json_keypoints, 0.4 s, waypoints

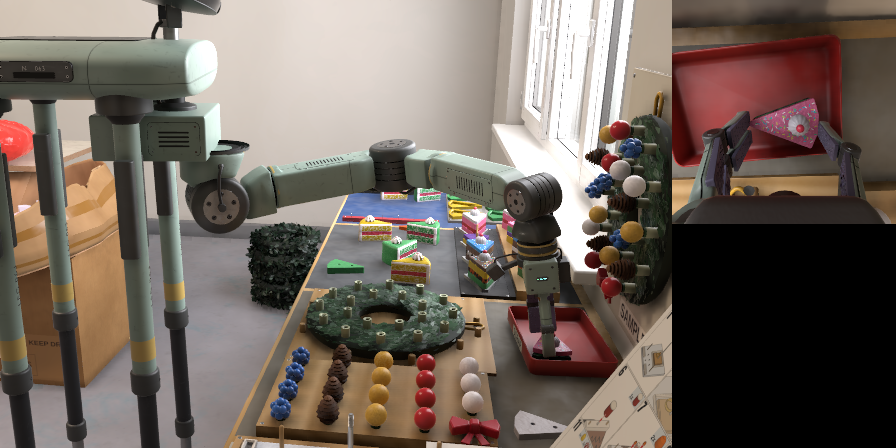R 806 -247 38, 17 -3 -98, -20 -98 0, 83. Base. Camera 412 -1306 553, 3 96 -29, 100 -3 1
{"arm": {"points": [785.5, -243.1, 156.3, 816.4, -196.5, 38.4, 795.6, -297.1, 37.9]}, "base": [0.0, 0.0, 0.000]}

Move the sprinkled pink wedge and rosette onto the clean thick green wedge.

{"arm": {"points": [783.4, -241.2, 199.9, 812.5, -196.7, 81.9, 795.3, -292.0, 81.5]}}
